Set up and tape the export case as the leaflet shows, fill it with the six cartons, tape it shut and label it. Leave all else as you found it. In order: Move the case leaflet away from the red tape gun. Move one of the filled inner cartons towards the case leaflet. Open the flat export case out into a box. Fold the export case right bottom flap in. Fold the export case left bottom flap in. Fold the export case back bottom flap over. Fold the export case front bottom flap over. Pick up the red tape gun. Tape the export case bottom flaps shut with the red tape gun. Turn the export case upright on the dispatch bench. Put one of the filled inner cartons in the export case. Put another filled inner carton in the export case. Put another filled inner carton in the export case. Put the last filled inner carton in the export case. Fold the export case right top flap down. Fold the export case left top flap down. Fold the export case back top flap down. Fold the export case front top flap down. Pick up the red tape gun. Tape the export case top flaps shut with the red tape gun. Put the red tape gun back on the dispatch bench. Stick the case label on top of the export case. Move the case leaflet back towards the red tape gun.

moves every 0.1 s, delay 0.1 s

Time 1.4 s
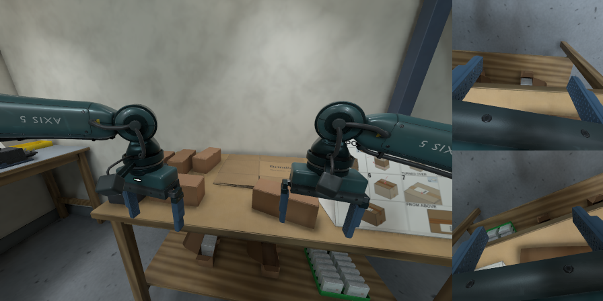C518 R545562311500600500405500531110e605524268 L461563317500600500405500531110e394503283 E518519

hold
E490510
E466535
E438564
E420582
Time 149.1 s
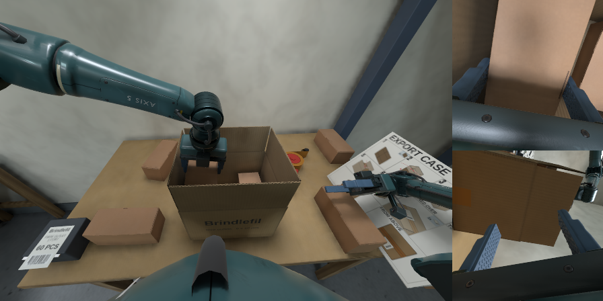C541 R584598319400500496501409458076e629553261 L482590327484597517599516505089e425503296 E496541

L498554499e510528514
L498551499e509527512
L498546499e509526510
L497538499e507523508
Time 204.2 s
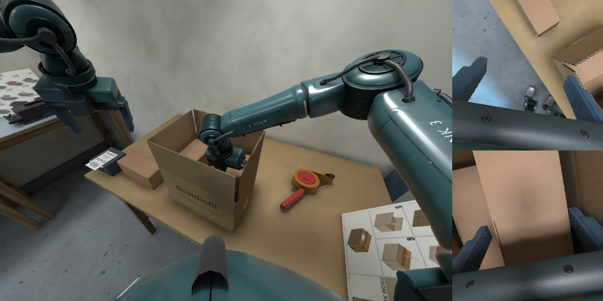C541 R505599336526595519588485455101e560518312 L424552331477595523594516529101e383502264 E496541

R494444504
R495437507
R496432507500500500500
R499436506 L499502502500499500510
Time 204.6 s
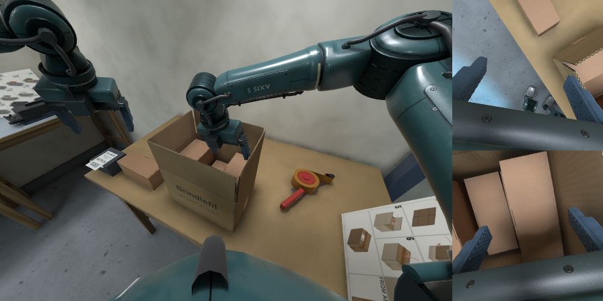C541 R503576337527594519588484455101e560508308 L424552331477595523594516529101e383502264 E496541

R516458505502499502500e520480488 L492514513501493499500
R535482503503498505500e543489489 L484527526502486498500
R547495502504498506500 L480533533502483497500
R547496502504498506500 L480533533502483497500
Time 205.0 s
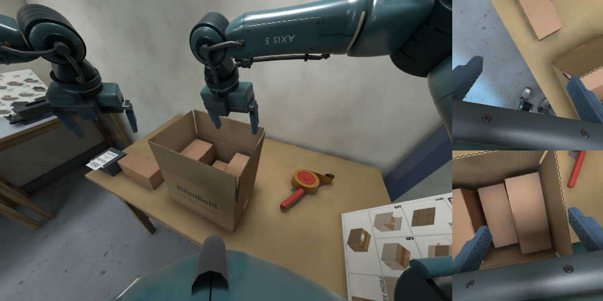C541 R509557339523595522589488456101e569500303 L421558336476595522591514539110e384504268 E496541

R546496501504497506500 L479533532503482497500
R546495501503497506500 L479534533503482498500
R546495501503498506500 L480534534503482498500
R546495501504498506500 L480534534503482497500
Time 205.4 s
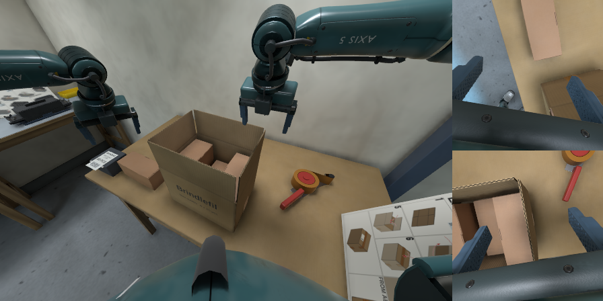C541 R529555340513595528591499459101e592502296 L412572350475595518578509561110e387510276 E496541

R546495501504498506500 L479533533503483497500
R546495501504498506500e542517467 L479533533503483498500
R546495501504498506500 L480533533503483498500
R543495501503498506500 L481531532503483498500
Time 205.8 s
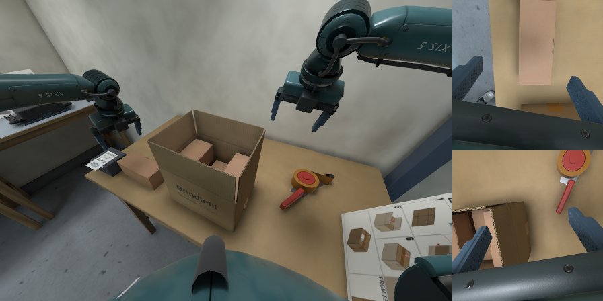C541 R548553340503594534592510462101e612509283 L404586364474595515560504580110e393518286 E496541

R527497501 L488520521503489498500
R509499501501499501500
L499500501
hold
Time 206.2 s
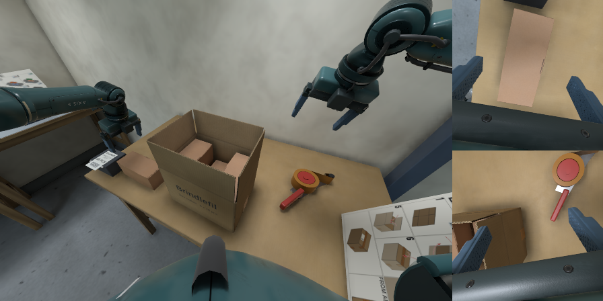C541 R560551341497593537592517465101e621515274 L399595372475596514547500588110e398525292 E496541

hold
hold
hold
hold
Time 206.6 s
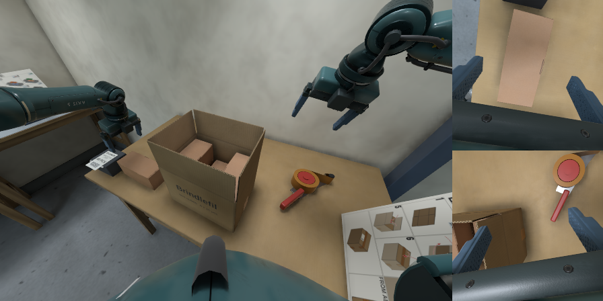C541 R560551341497593537592517465101e620515274 L399595372474596514547500588110e398525292 E496541

L501521500
L502542501e506517508
L502552501
L501547501
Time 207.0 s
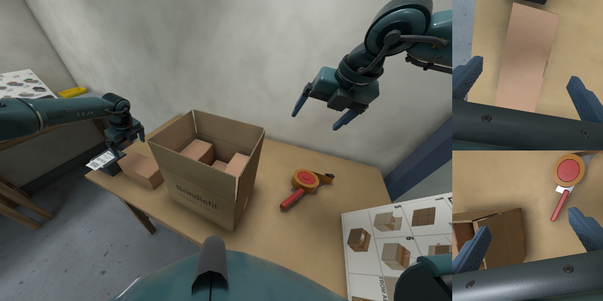C541 R560552341497593537592517465101e620515275 L399606372474596514547500588110e399529293 E496541

L501543499
L500536500
L500530500
L500526500
